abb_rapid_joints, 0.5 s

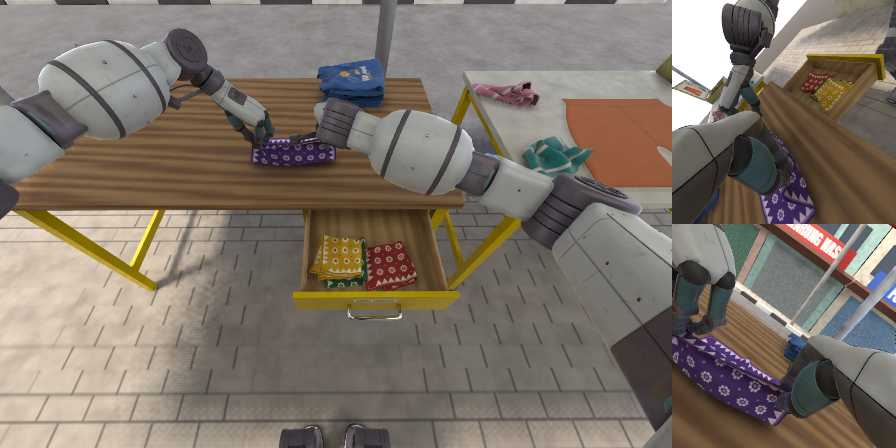R joints 85 27 -73 98 15 -69 66, 840 30 901, 31 2 -95, 95 11 31, 0, tips 19 48 154, 28 63 155, 6 61 153. L joints 96 44 -74 75 107 -71 -80, 821 230 910, 18 2 -98, 16 99 5, 0, tips 17 -48 153, 28 -63 155, 6 -66 155. Torso joints 461. Base. Head 0 56. Camera 197 0 1408, 56 0 -83, 0 -100 0
T_ROB_R: MoveAbsJ [85.1,26.9,-73.4,97.7,14.7,-69.2,66.0], vmax, fine, tool0;
T_ROB_R: g_MoveTo 0.0;
T_ROB_R: Set_thumb [19.5,48.2,153.8];
T_ROB_R: Set_index [28.0,62.7,154.8];
T_ROB_R: Set_middle [6.2,60.9,153.3];
T_ROB_L: MoveAbsJ [96.2,43.9,-74.0,74.5,107.4,-70.6,-79.9], vmax, fine, tool0;
T_ROB_L: g_MoveTo 0.0;
T_ROB_L: Set_thumb [17.1,-48.4,153.2];
T_ROB_L: Set_index [28.1,-62.7,154.8];
T_ROB_L: Set_middle [5.8,-65.6,155.0];
Set_torso [461.3];
Set_base [0.0,0.0,0.0];
Set_head [0.0,55.9];

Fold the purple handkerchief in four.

T_ROB_R: MoveAbsJ [81.4,28.9,-75.1,102.1,8.5,-69.3,70.2], vmax, fine, tool0;
T_ROB_R: Set_thumb [24.5,78.6,141.2];
T_ROB_R: Set_index [28.7,42.3,146.1];
T_ROB_R: Set_middle [6.8,53.5,149.6];
T_ROB_L: MoveAbsJ [94.3,45.8,-76.1,78.7,107.5,-70.8,-85.5], vmax, fine, tool0;
T_ROB_L: Set_thumb [24.8,-77.6,141.2];
T_ROB_L: Set_index [28.8,-41.9,146.0];
T_ROB_L: Set_middle [6.7,-55.4,149.9];
Set_base [-0.1,-0.1,0.0];
